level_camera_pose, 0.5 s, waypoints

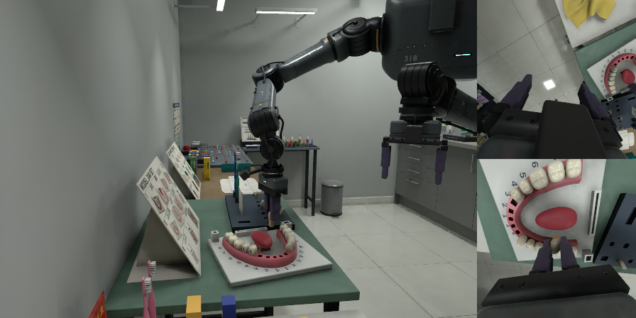R 101 345 930, 1 100 0, -41 0 91, 19. L 385 168 695, 0 100 0, -86 0 51, 94. Base. Camera 467, 0 18 98, 100 1 0
R525586483501600500459500591019 L596542424500600500414500551094 B500500500

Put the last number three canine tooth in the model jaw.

R519584462500600500515500599000
